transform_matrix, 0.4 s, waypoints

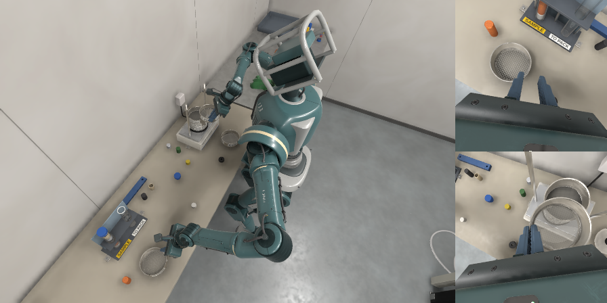R 373 -8 210, 41 31 -86, 58 -81 -1, 3. L 270 587 90, 53 19 -82, 33 -94 -1, 30. Base. Camera -27 731 1085, 22 -55 -81, -90 -43 4
right matrix: 0.701 0.581 0.414 0.373 0.493 -0.814 0.308 -0.008 0.515 -0.012 -0.857 0.210; gripper: 0.003
left matrix: 0.780 0.328 0.533 0.270 0.265 -0.945 0.194 0.587 0.567 -0.011 -0.824 0.090; gripper: 0.030
base: 0.000 0.000 0.000

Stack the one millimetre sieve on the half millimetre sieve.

right matrix: 0.701 0.579 0.417 0.438 0.492 -0.815 0.306 -0.007 0.517 -0.010 -0.856 0.208; gripper: 0.000
left matrix: 0.780 0.328 0.533 0.269 0.265 -0.945 0.194 0.587 0.567 -0.010 -0.824 0.091
